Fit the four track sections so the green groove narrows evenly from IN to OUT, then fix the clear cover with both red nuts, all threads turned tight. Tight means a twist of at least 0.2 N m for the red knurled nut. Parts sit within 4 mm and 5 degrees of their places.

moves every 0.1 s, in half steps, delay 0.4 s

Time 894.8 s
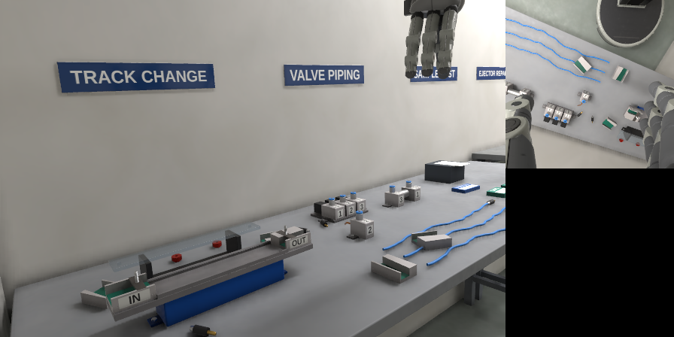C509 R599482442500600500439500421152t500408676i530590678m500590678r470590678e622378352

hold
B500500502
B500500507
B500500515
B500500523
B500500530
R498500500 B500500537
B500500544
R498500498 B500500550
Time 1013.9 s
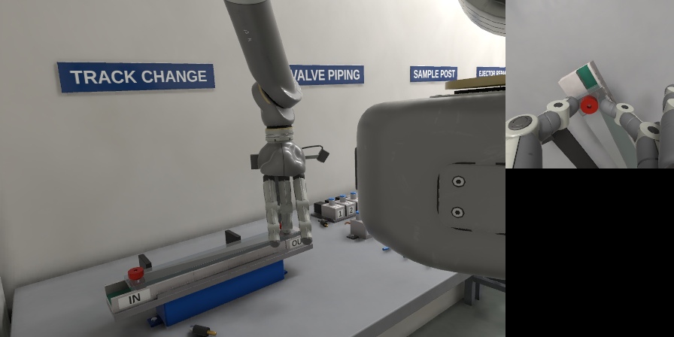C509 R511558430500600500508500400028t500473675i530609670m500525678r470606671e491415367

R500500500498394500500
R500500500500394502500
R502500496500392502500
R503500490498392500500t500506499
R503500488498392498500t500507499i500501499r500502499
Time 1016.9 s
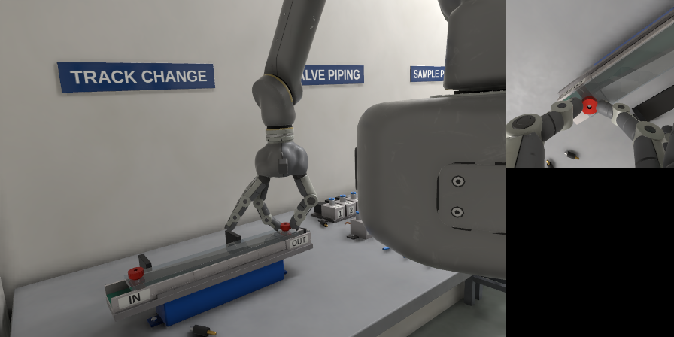C509 R511558430500600500402500521017t500478674i530615664m500519676r470615665e544405388

R500498502498606500500t500520491i500492505m500469485r500492505
R500500500500608500500t500520492i500492504m500470486r500492504
R500498500500608498500i500493503r500494503
R500498500500606498500i500495502m500471487
R500500500500606500500
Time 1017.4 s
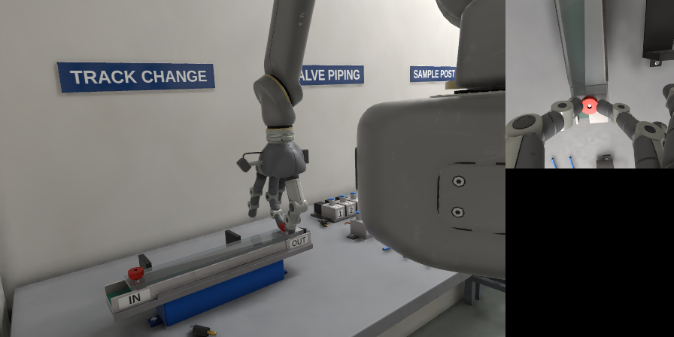C509 R511558430500600500468500595017t500479674i530604672m500519676r470603672e534404385

R502498500500608500500t500519492i500498501m500472487r500498501
R502498500500606500500t500518493m500472488
R502500500500606500500m500473488
R502500500500606500500e461506482
R500500500500608498500t500517493m500475489
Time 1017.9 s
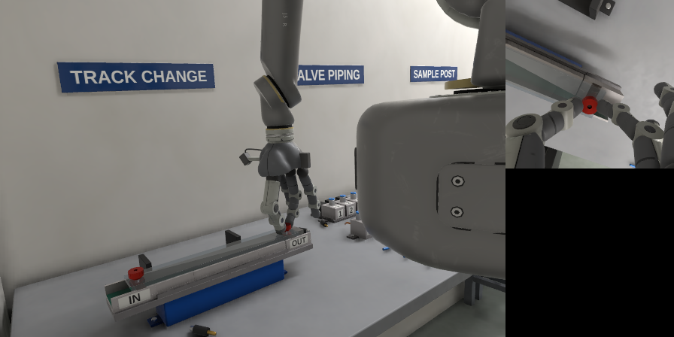C509 R511558430500600500565500576017t500479675i530596675m500519677r470596676e523404381

R500500498500608498500t500516494
R500498498500606500500m500476490e459512481
R500500498500606500500m500477490
R500500500500608498500t500515494
R500498500500608498500m500478491e453520479
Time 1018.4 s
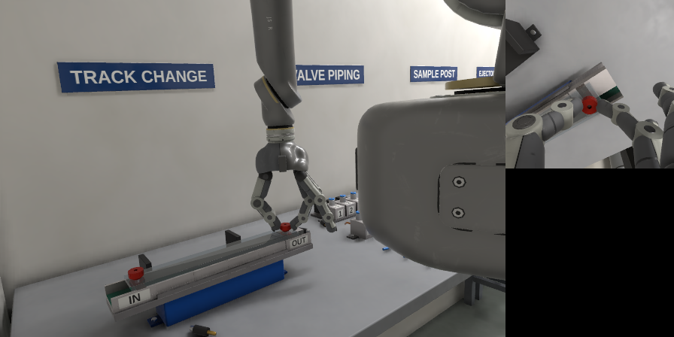C509 R511558430500600499599500483017t500478675i530595676m500519677r470595676e511406376

R500500498502606500500
R500500500502602500500t500511496m500484494
R500498500500586500500t500504499m500494498
R500500500500564500500t500499500m500501500
R500500500500534500500t500498500m500502500
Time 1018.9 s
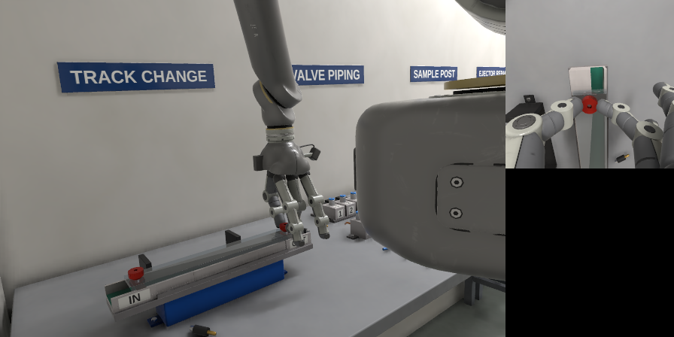C509 R511558430500600500526500404017t500478675i530595676m500519677r470595676e496412369

R500500500500510498500t500497500m500502500
hold
R500500500500500500500t500498500m500501500
hold
R502500500500496500500
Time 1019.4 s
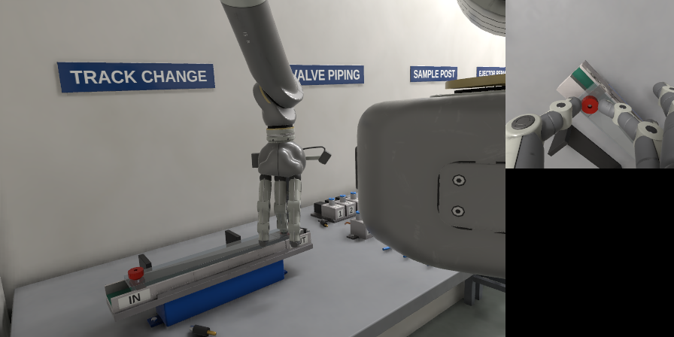C509 R511558430500600500477500403022t500476675i530595676m500522678r470595676e489417366

R500500498500474500500i500505497m500501500r500505497
R500500498500448500500t500499500i500516492m500502500r500517491
R500500498500422500500t500499500i500516491r500517491e539474520
R502500500498402500500t500498500i500515491m500502500r500516490
R500500500498394500500i500511492r500510493
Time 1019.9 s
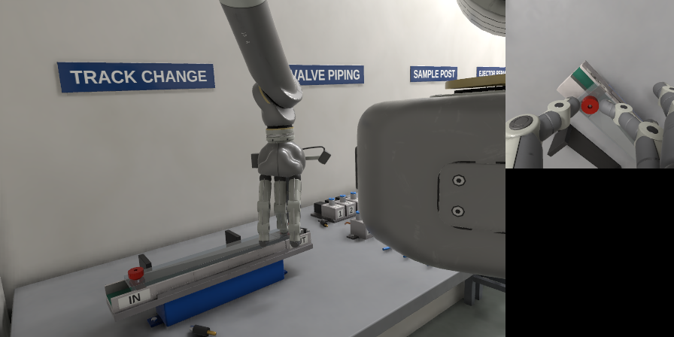C509 R511558430500600500480500402026t500474675i530595676m500523678r470595676e489417366

R500500502500394500500i500510493r500509493
R500498500500392500500
R500498500500392502500
R500500500500394502500i500502498r500505496
R502500500500394500500i500502498e551486521
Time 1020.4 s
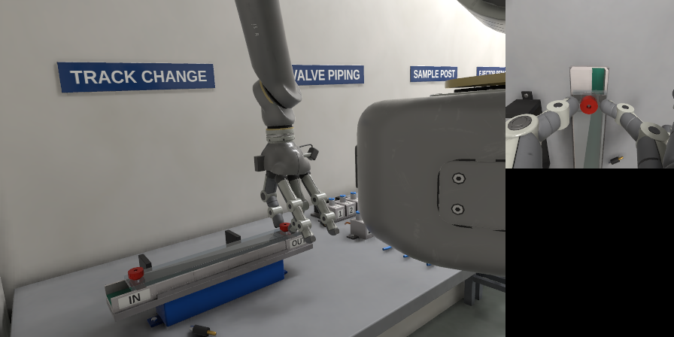C509 R511558429500600500560500420029t500472675i530616664m500525678r470617664e499411371

R500500500500394500500i500503497
R500500500500394500500t500500501
R500500500500394500500r500501499
R500500500498394500500
R500500500498394500500
